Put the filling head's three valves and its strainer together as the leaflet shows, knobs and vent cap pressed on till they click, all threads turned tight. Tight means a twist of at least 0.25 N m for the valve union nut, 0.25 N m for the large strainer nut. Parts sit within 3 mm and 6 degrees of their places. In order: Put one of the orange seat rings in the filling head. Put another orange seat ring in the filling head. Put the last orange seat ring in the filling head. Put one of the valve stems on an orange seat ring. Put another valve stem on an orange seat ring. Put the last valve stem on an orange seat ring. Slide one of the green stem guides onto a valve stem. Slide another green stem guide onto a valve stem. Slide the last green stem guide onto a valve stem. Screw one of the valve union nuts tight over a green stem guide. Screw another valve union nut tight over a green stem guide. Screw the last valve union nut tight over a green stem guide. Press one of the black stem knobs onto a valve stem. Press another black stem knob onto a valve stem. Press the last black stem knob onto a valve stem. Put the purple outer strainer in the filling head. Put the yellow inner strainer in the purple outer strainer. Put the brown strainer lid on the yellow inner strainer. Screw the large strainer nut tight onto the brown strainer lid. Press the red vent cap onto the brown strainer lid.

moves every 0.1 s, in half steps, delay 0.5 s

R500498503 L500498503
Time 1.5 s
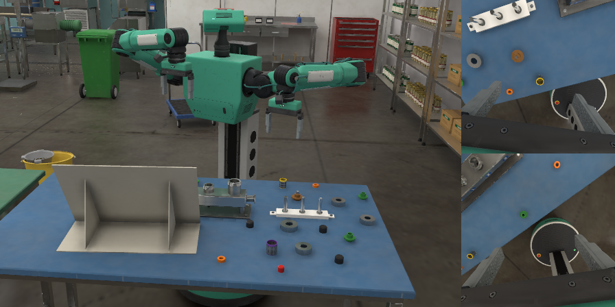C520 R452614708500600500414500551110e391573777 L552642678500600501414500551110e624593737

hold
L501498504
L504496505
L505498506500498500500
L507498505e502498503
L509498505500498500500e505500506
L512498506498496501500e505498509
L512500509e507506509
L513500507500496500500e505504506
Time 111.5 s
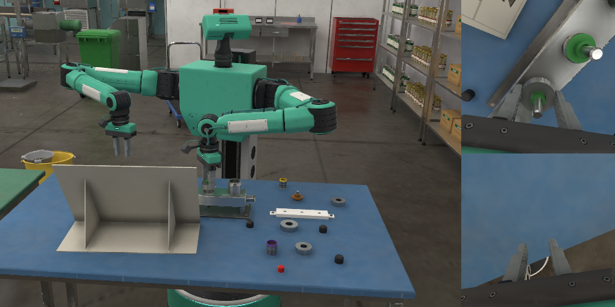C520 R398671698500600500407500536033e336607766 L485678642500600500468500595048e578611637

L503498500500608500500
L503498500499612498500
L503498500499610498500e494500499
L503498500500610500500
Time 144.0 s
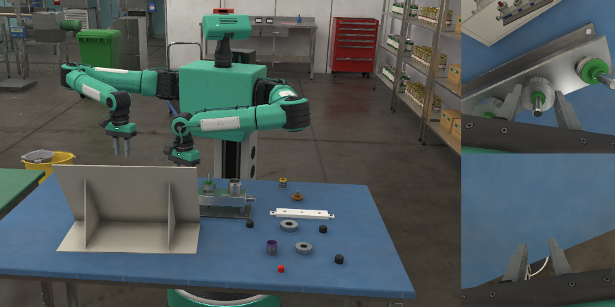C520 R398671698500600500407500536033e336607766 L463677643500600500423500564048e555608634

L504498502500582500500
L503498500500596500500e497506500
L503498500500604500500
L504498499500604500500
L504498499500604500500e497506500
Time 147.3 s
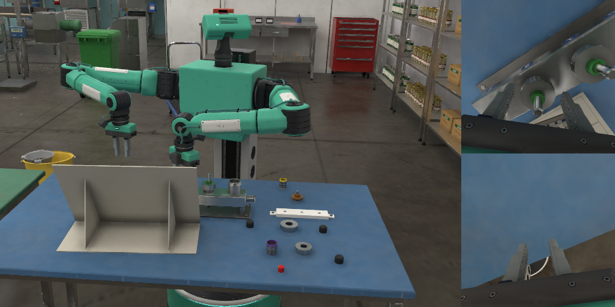C520 R398671698500600500407500536033e336607766 L464677643500600500569500428072e556612634

L582486446500412500500e574492513
L585498443500408500500e575502515
L584508445500404500500e572504517
L582512443500400500500e568506518
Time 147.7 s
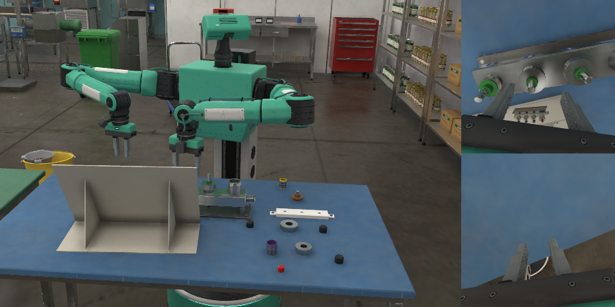C520 R398671698500600500407500536033e336607766 L467664641500600500593500463072e560604635

L581520444500396500500e563510519
L581524444500396500500e559512520
L582530446500394500500e550516519
L579530445500392500500e552516520
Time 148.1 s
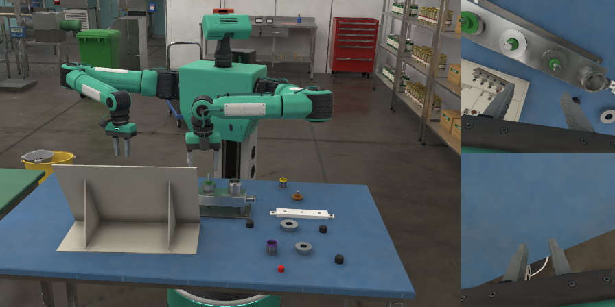C520 R399672698500600500407500536033e336607766 L483660630500600500596500526072e576601638

L576530448500394500500e542516518
L578530447500396500500e540514519
L578532447500398500500
L579532445500396500500
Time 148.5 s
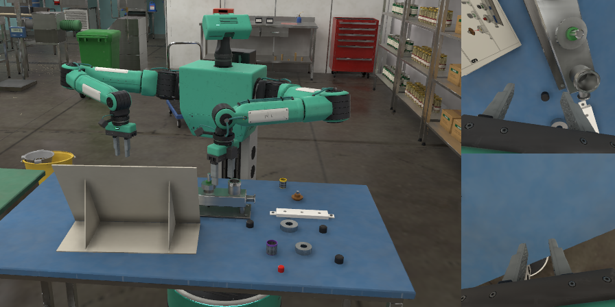C520 R399672698500600500407500536033e336607766 L502665616500600500544500590072e593604644

L579530445500398500500
L578530447500402500500e523512513
L578530447500408500500e519510511
L578530447499412498500e515512509
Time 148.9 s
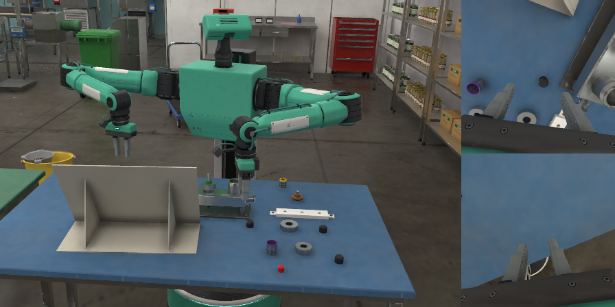C520 R399671698500600500407500536033e336607766 L519672605500600500469500595072e603607648

L578532447499414498500e509514505
L576532448500420500500e504512502
L571534452500428500500
L562534456500436500500
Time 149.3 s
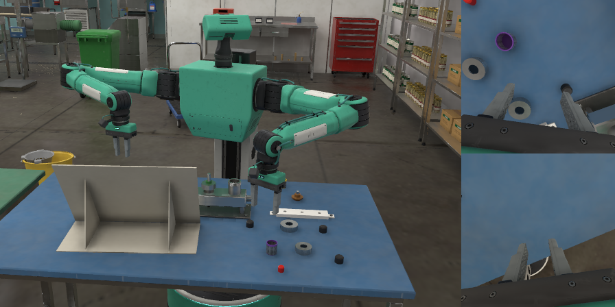C520 R399671698500600500407500536033e336607766 L533678594499600500418499557072e608610651

L547528469500454500500
L531518481497474500500
L515508490497490500500
hold
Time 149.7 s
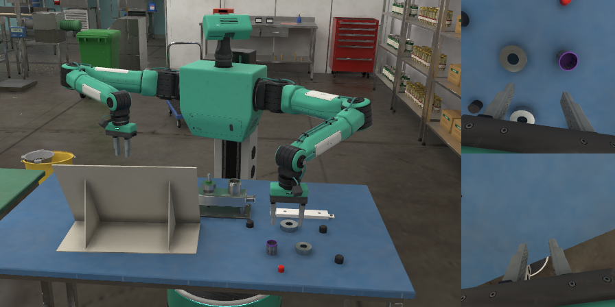C520 R399671698500600500407500536033e336607766 L550685583500600501400500498072e610612652

hold
hold
hold
hold
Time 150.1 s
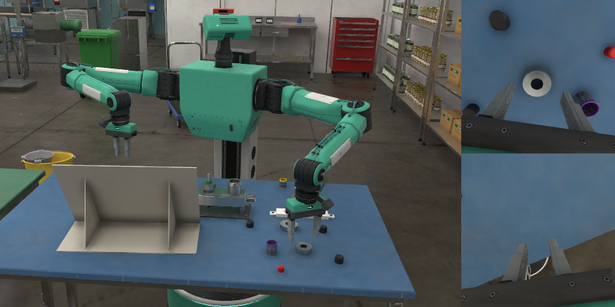C520 R399671698500600500407500536033e336607766 L561691576500600501407500463072e611615652

L498498504
L495496504
hold
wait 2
L501520504
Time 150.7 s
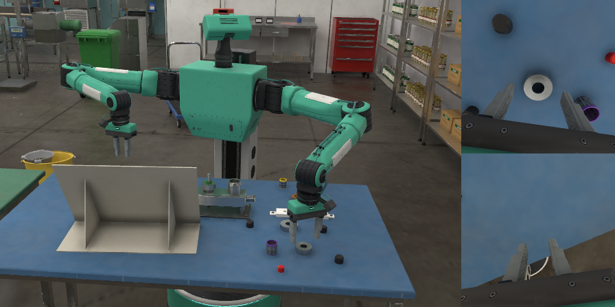C520 R399671698500600500407500536033e336607766 L561692575500600500407500463072e611615652

L502540506
L502544503
L501532502
L501518502
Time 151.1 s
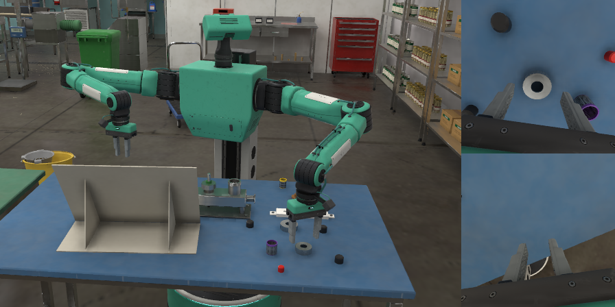C520 R399671698500600500407500536033e336607766 L561692575500600500407500463072e610615652

hold
L500498503
hold
L500498503500500500462
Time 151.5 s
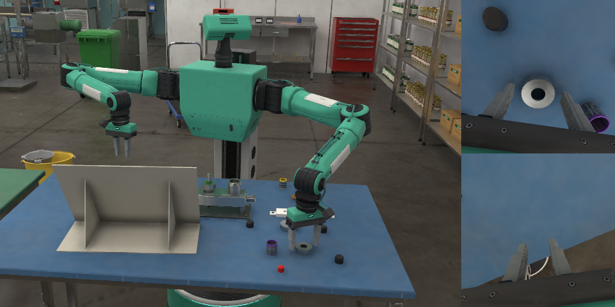C520 R399671698500600500407500536033e336607766 L561699576500600500407500463072e610618652

hold
hold
hold
L501494502
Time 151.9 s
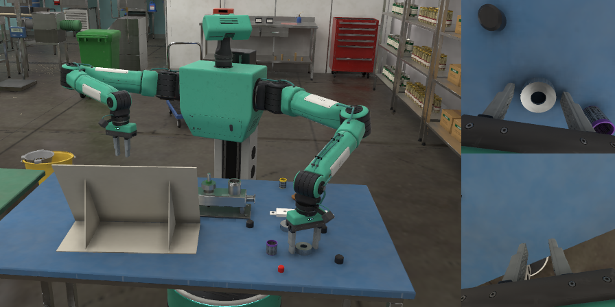C520 R399671698500600500407500536033e336607766 L561701576500600500407500463072e610619652

L500478503e498488497
L492458506500498500500e497478500
L469440519500494500500
L444434536500490500500
L423438548500488500500
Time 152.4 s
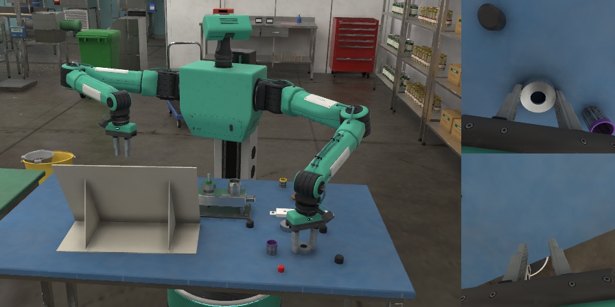C520 R399671698500600500407500536033e336607766 L561701576500600500407500463049e610619652

L414452555500488500500
L409460556500488500500e475480484
L409464556500486500500e471480482
L408466557502486499500e463480478
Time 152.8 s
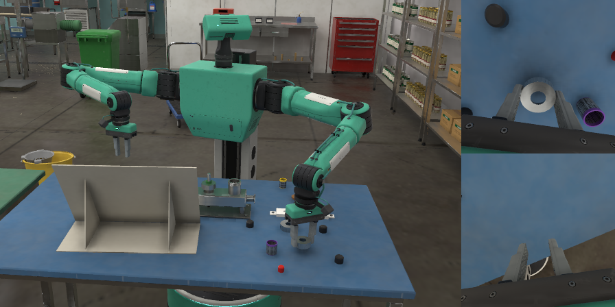C520 R399672698500600500407500536033e336607766 L559694577500600500408500461049e610615652

L410466558500484500500e460482478
L408466557501484502500e457482478
L408466557501484502500e450484475
L410466558500484500500e445482475
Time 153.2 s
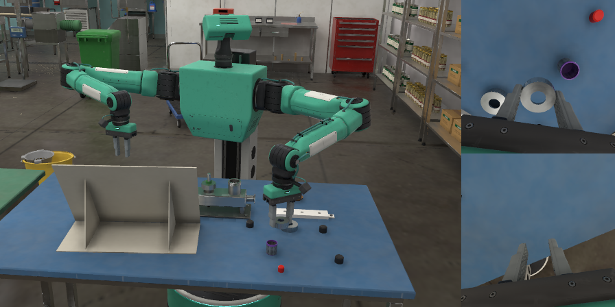C520 R399671698500600500407500536033e336607766 L541684587500600500412500453049e608611651

L410468558500482500500e440478476
L408466557500482500500
L409466556500484500500
L409468559500484500500
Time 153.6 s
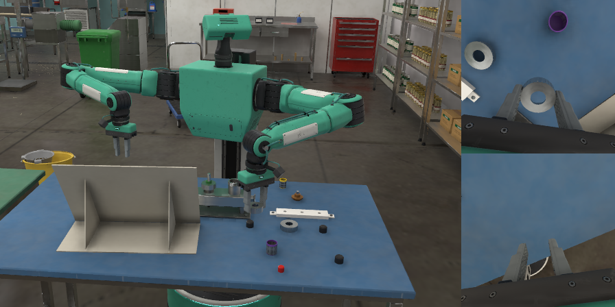C520 R399671698500600500407500536033e336607766 L521677599500600500418500443049e601607647

L410468558501482502500e425478482
L409466556501482502500e419476485
L411466555500484500500e417474489
L411468555498486501500
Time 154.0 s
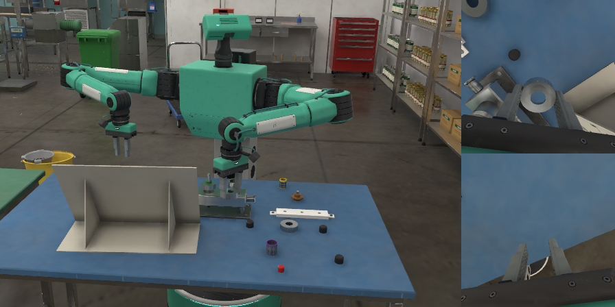C520 R399671698500600500407500536033e336607766 L502670610501600500426500433049e589602642

L412470556498486501500
L410470558500486500500
L408474557500486500500
L411488555501488502500e407486507
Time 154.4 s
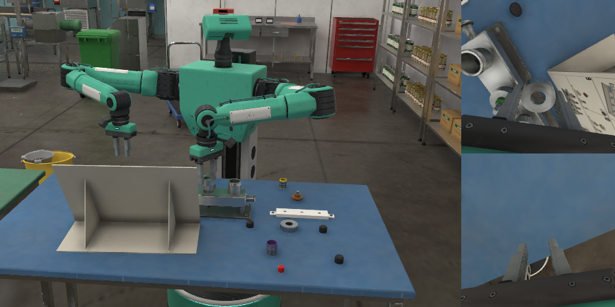C520 R399671698500600500407500536033e336607766 L482664622500600500435501424049e573598638

L418500551500490503500
L440508540498492501500
L463512524
L486508511
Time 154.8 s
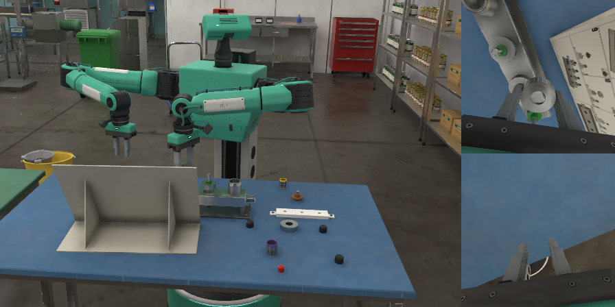C520 R398671698500600500407500536033e336607766 L462658633501600500443500418049e555593637

L498502504501500502500
hold
hold
hold
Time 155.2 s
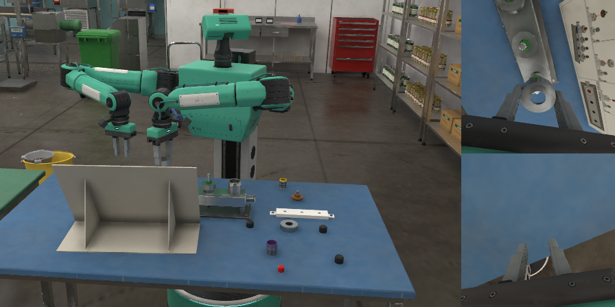C520 R398672698500600500407500536033e336607766 L445657644501600500450500413049e537591638

hold
L506498501
hold
hold
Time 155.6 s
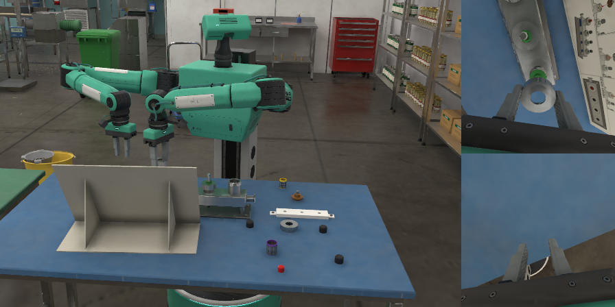C520 R399671698500600500407500536033e336607766 L442659645500600500450500413049e535592638

hold
L501518502
L501538502
L501550502
L501550502
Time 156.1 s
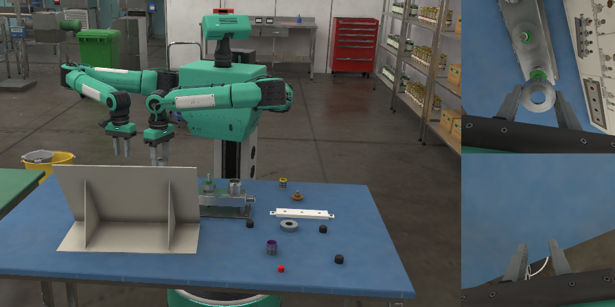C520 R398671698500600500407500536033e336607766 L443659645500600500450500413049e535592638

L502548503
L504544502e493518498
L503534500e492514499
L501522502
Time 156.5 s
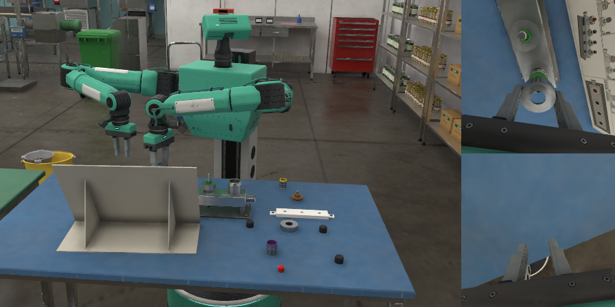C520 R398672698500600500407500536033e336607766 L442664645500600500450500413049e535595638

L503510500
L503500500500504500500
L503500500500532500500
L503500500500566500500
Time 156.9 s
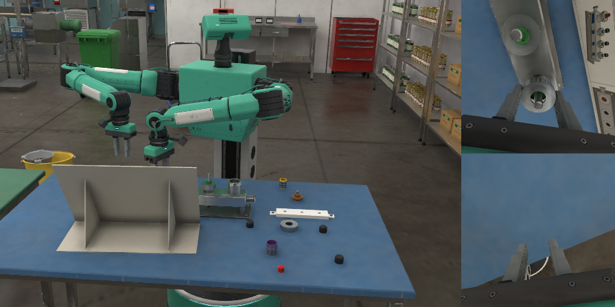C520 R398671698500600500407500536033e336607766 L443675645500600500450500413049e534600637

L503500500500594500500e499512498
L503500500500612500500
L503500500500618500500
L503500500500618500500e499512498
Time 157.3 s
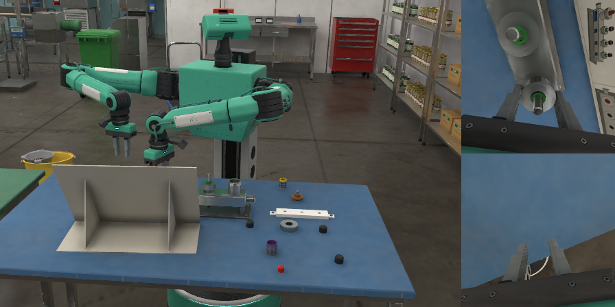C520 R398671698500600500407500536033e336607766 L442677645500600500447500415049e533601637

L503500500500618500500
L503500500500618500500
L503500500500620500500e499514498
L503500500500618500500
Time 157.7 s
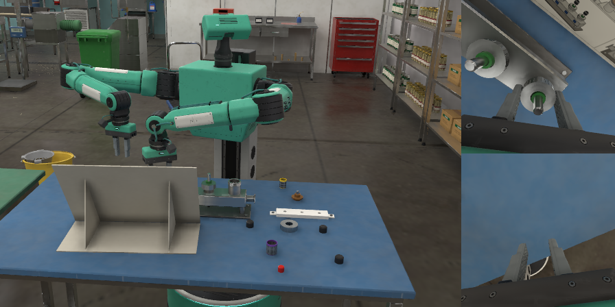C520 R398672698500600500407500536033e336607766 L442677645500600500405500470049e534603636

L503500500500620500500e497508500
L503500500499620498500
L503500500499618498500
L503500500500618500500e497510500
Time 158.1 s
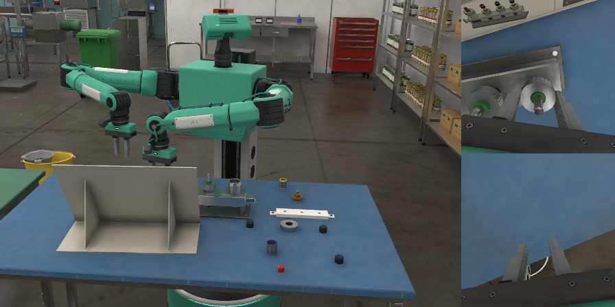C520 R398672698500600500407500536033e336607766 L442677645500600500415500553048e534606636

L503500500500618500500
L503498500500618500500
L503498500500620500500e497508500
L503498500500618500500
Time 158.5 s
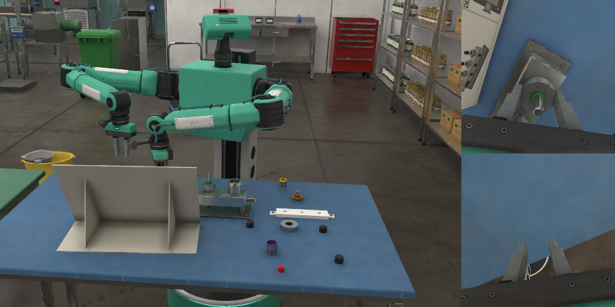C520 R398672698500600500407500536033e336607766 L442677645500600500486500599048e535608636

L503498500500618500500e497506500
L502498499500618500500
L502498499500618500500e500504500
L502498499500620500500
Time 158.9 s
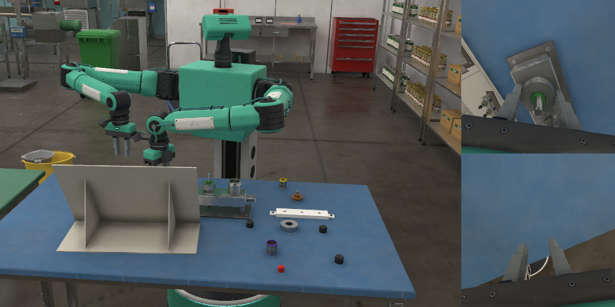C520 R398671698500600500407500536033e336607766 L442677645500600500566500575048e535610635

L502498499500620500500
L502498499500616500500e500504500
L502498499500610500500
L502498499500594500500
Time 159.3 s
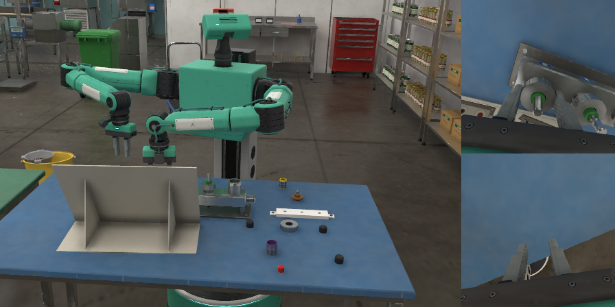C520 R398671698500600500407500536033e336606766 L442677645500600500600500499048e535611635

L502498499498558501500
hold
hold
L502498499500500500500
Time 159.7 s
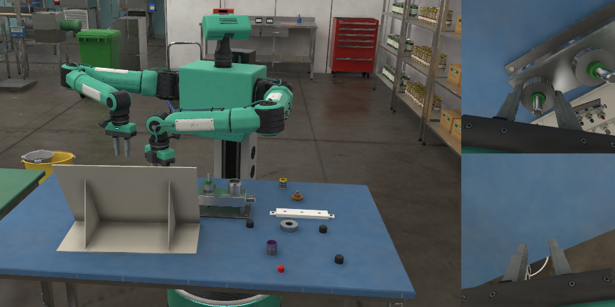C520 R398672698500600500407500536033e336607766 L443677645500600501565500424048e535612635

hold
hold
L502498499498498501511
hold
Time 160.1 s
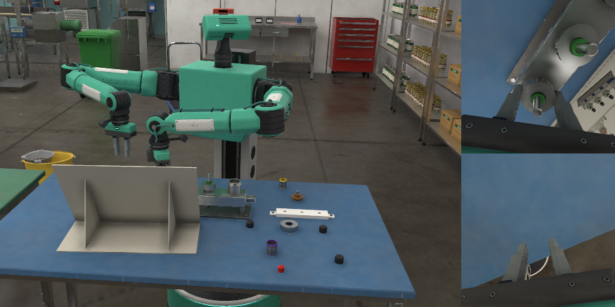C520 R398671698500600500407500536033e336607766 L443677645500600501535500406048e535613635

hold
L502498503500500500500
L502498503500494500500
L502498503500468500500e496494501
L503498500500436500500
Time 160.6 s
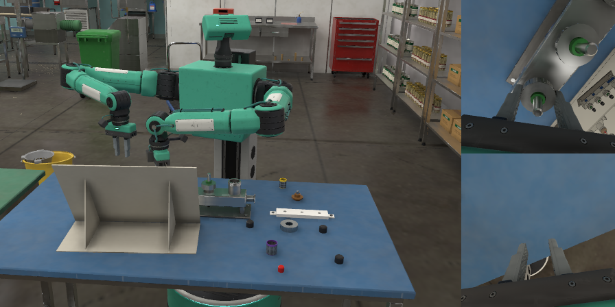C520 R398671698500600500407500536033e336607766 L443677645500600500534500406049e535613635

L503498500500408500500
L503500500500394500500e496498501
L503498500500388500500
L501498502498384501500e498490501
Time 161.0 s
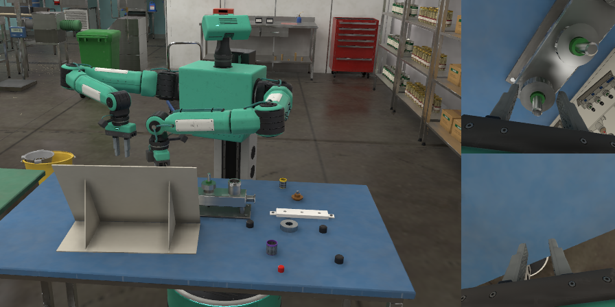C520 R398672698500600500407500536033e336607766 L442677645500600500536500407059e535613635

L502498503500384500500
L504498502500386500500
L503498500500386500500e496496501
L503498500500384500500
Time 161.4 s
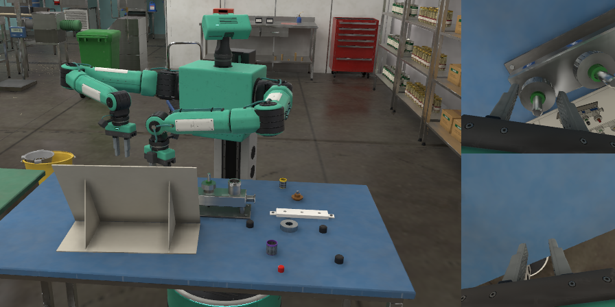C520 R398672698500600500407500536033e336607766 L443677645500600500582500443059e535612635

L501498502500386500500
L502498503498386501500e496496501
L504498502498384501500
L503498500501386502500e498490501
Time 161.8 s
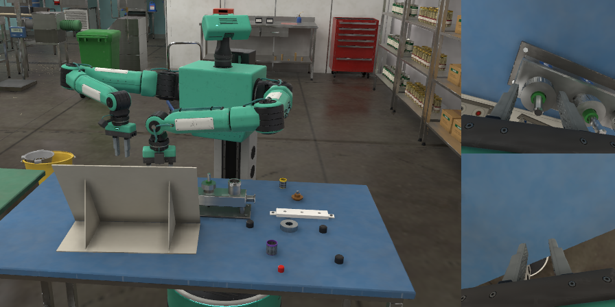C520 R398671698500600500407500536033e336607766 L442677645500600500597500523059e535611635

L503500500501386502500
L503498500500384500500
L502498503500386500500e496498501
L501498502500386500500
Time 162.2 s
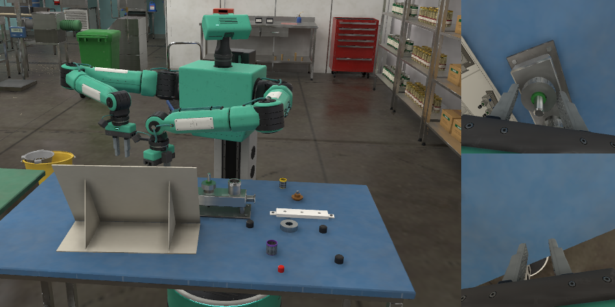C520 R398671698500600500407500536033e336607766 L442677645500600500547500588059e535610635

L501498502500386500500e494490502
L504498502500386500500
L504496502498386501500
L504498502498386501500e498494501
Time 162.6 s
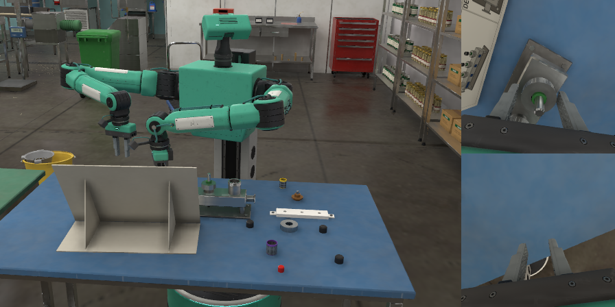C520 R398672698500600500407500536033e336607766 L443677645500600500466500594059e535608636

L503498500501386502500
L501498502501388502500e497488502
L501498502500394500500
L501498502498410501500
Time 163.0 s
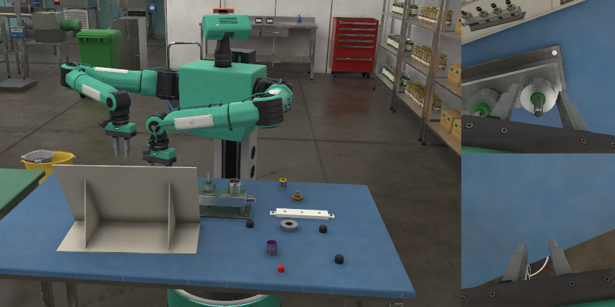C520 R398671698500600500407500536033e336607766 L442677645501600500407500538059e534606636

L503500500500444500500
L503498500500478500500
hold
hold
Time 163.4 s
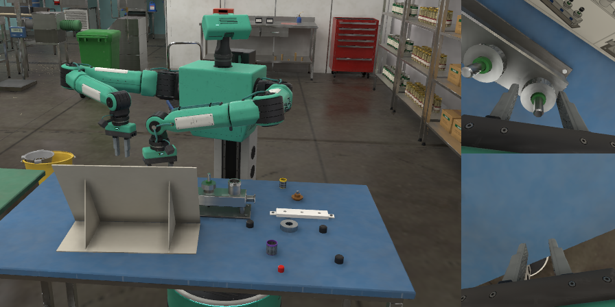C520 R398672698500600500407500536033e336607766 L443677645500600501410500457059e534604636

L504498502500502500475
hold
hold
hold
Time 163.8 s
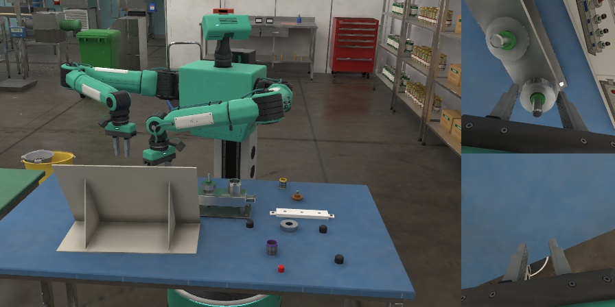C520 R398671698500600500407500536033e336607766 L442677645500600500437501423059e534603636

L503498500500506500500
L503498500500532500500
L503500500500564500500e497506500
L503500500500592500500
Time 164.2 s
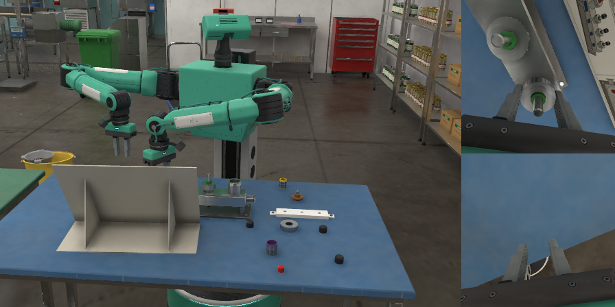C520 R398671698500600500407500536033e336607766 L442677645500600500436501423048e534603636

L503500500500606500500e499512498
L503498500500612500500
L503498500500616500500e499512498
L503498500500614500500
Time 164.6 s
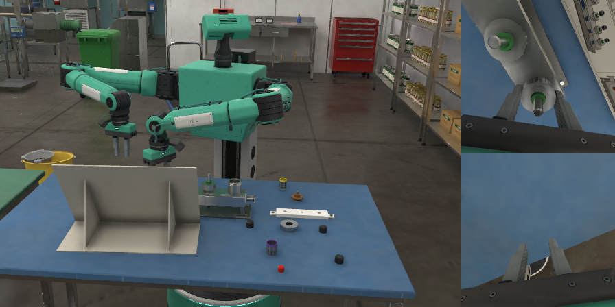C520 R398671698500600500407500536033e336607766 L442677645500600500429501429048e534603636

L503498500500616500500e502510499
L503498500500614500500
L503498500500614500500e497508500
L503498500500616500500
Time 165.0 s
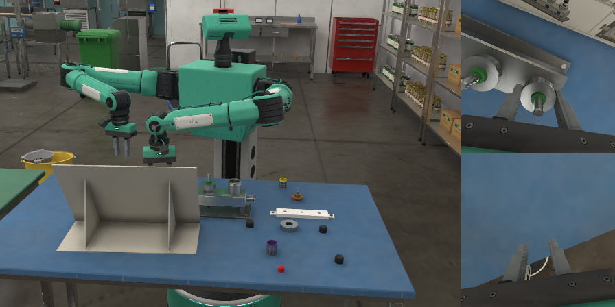C520 R398671698500600500407500536033e336607766 L442677645500600500400500495048e534605636

L503498500500616500500
L503498500500614500500e497508500
L503498500499614498500
L503498500499614498500
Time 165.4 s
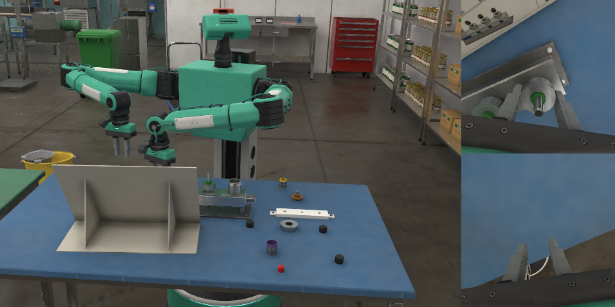C520 R398672698500600500407500536033e336607766 L442677645500600500429500571048e535607636

L503498500500616500500e497508500
L503498500500614500500
L503498500500614500500e500504500
L503498500500616500500
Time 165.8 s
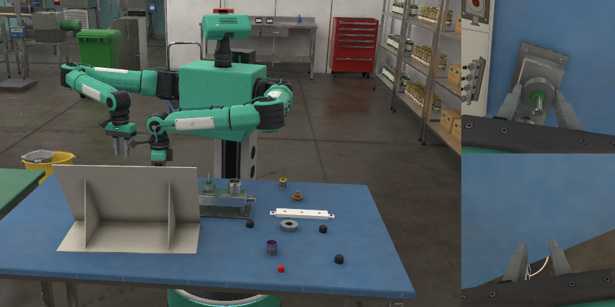C520 R398671698500600500407500536033e336607766 L442678645500600500506500600048e535609635

L503498500500616500500
L503498500500614500500e500504500
L503498500499614498500
L503498500499616498500
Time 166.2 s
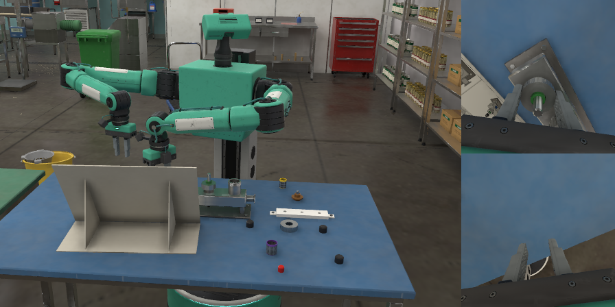C520 R398671698500600500407500536033e336606766 L442678645500600500577500563048e535610635

L503498500500614500500e497506500
L503498500500604500500
L503498500499590498500
L503498500499556498500
